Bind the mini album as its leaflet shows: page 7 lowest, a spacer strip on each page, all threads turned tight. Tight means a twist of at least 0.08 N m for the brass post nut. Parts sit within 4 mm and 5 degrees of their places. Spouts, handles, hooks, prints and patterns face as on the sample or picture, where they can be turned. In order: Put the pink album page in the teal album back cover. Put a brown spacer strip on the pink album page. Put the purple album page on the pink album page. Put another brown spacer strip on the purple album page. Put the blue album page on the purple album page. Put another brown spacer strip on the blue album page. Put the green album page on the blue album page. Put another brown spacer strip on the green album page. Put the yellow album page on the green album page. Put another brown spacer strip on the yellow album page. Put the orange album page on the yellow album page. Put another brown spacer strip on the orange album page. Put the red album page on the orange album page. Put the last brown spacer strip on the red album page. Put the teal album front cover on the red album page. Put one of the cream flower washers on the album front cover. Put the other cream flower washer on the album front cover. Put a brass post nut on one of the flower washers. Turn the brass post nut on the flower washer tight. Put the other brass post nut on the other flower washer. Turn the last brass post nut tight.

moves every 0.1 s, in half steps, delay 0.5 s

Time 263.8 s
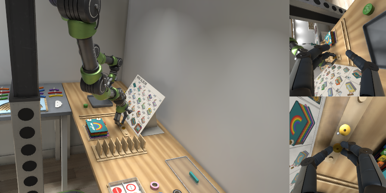C523 R486696603499600500442499419017t500480646i512515647m488513647e455598516 L452665663480550416504586551040t500529646i512472647m488472647e425588630

hold
R501488498
R501474498
R499452497
R492438494500498500500
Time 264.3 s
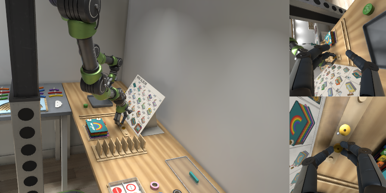C523 R486696603499600500442499419014t500482645i512514647m488513646e455598516 L452665663480550416504586551040t500529646i512472647m488472647e425588630

R463436489501490498500
R432444482500480500500
R400458474500472500500t500511496m500492497
R382470471500468500500t500513495i500489496m500491496
R374478469500466500500t500514494i500487495m500490496
